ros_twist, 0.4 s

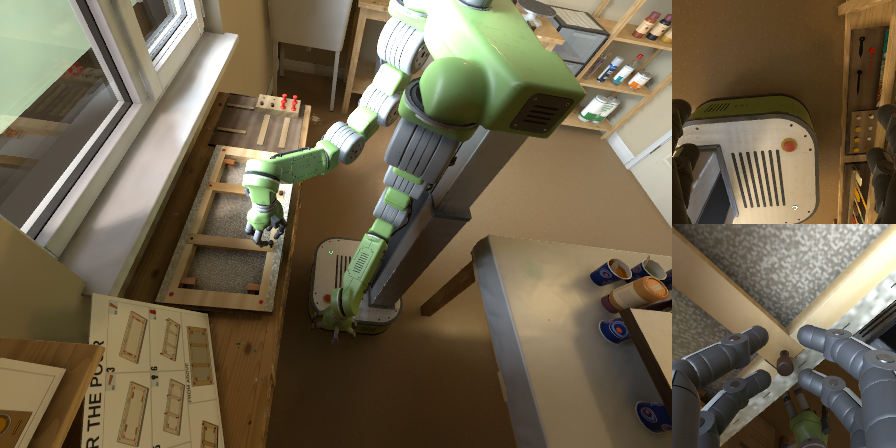R 393 184 861, 0 -1 -100, -70 -72 0, 20, tips 19 -18 146, 18 18 147, -18 18 147, -18 -18 146. L 148 349 572, 0 0 -100, 99 -11 0, 126, tips 18 74 147, 18 -74 147, -18 -74 147, -18 74 147. Base. Camera 276 654 1636, -9 -57 -82, -99 -5 14

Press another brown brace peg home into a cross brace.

right_twist: {linear: {x: 0.000, y: 0.000, z: 0.000}, angular: {x: 0.00, y: 0.00, z: 0.00}}
right_gripper: {position: 0.005}
right_thumb: {thumb_x: 0.000, thumb_y: 0.013, thumb_z: 0.000}
right_index: {index_x: 0.000, index_y: -0.015, index_z: 0.000}
right_middle: {middle_x: 0.000, middle_y: -0.015, middle_z: 0.000}
right_ring: {ring_x: 0.000, ring_y: 0.016, ring_z: 0.000}
left_twist: {linear: {x: 0.000, y: 0.000, z: 0.000}, angular: {x: 0.00, y: 0.00, z: 0.00}}
left_gripper: {position: 0.126}
left_thumb: {thumb_x: 0.000, thumb_y: 0.000, thumb_z: 0.000}
left_index: {index_x: 0.000, index_y: 0.000, index_z: 0.000}
left_middle: {middle_x: 0.000, middle_y: 0.000, middle_z: 0.000}
left_ring: {ring_x: 0.000, ring_y: 0.000, ring_z: 0.000}
cmd_vel: {linear: {x: 0.000, y: 0.000}, angular: {z: 0.000}}
